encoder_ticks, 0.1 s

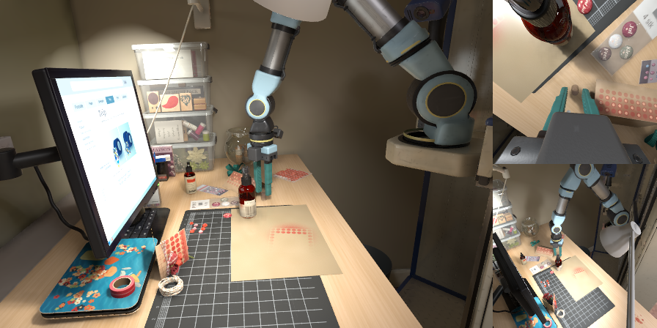R joints 61 35 1 126 -2 19 -60, 368 -489 32, 0 1 -100, 4 -100 -1, 26. Torso joints 614. Camera 953 97 387, -63 -71 -31, -74 68 -5
2743,2447,2063,3482,2023,2267,1364,26,614

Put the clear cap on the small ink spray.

2743,2466,2062,3480,2021,2250,1365,30,614
